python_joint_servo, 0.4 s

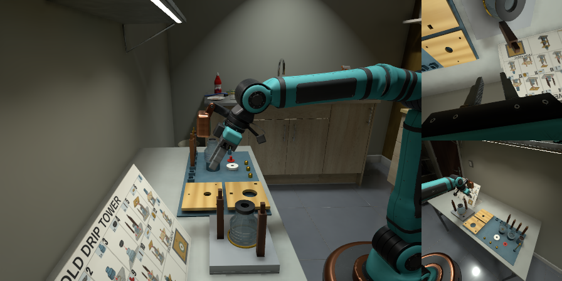R joints -20 0 94 -4 57 9, 729 227 246, 48 11 -87, -21 98 1, 37. Camera 586 912 562, 20 -92 -33, -98 -21 -2
arm.servo_j([-0.346, -0.001, 1.637, -0.070, 0.997, 0.158])
arm.gripper.move(0.037)

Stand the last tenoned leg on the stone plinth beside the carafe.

arm.servo_j([-0.153, 0.032, 1.607, 0.041, 0.985, -0.071])
arm.gripper.move(0.044)
